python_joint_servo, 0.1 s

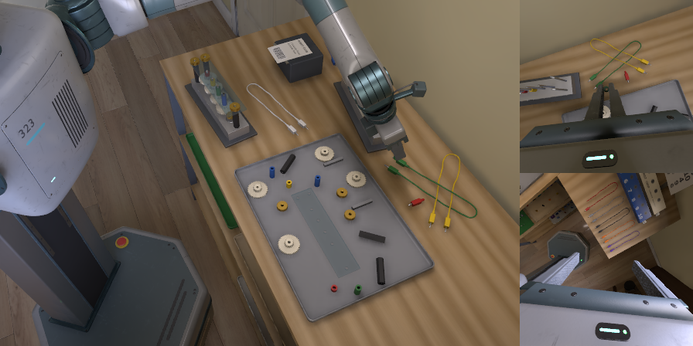R joints 22 131 -9 118 131 -87 15, 332 -502 1228, 0 0 -100, 0 -100 0, 128. L joints 99 37 -115 90 -109 67 89, 755 306 913, 37 21 -90, 49 -87 0, 13. Torso joints 698. Base. Camera 644 -458 1789, -17 57 -80, 97 26 -2
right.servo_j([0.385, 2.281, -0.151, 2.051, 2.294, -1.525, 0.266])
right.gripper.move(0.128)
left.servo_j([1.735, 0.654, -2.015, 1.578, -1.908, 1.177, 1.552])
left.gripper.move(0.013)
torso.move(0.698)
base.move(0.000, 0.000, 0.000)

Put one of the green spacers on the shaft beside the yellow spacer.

right.servo_j([0.384, 2.282, -0.151, 2.052, 2.293, -1.525, 0.267])
left.servo_j([1.795, 0.802, -2.034, 1.656, -1.894, 1.179, 1.466])
left.gripper.move(0.000)
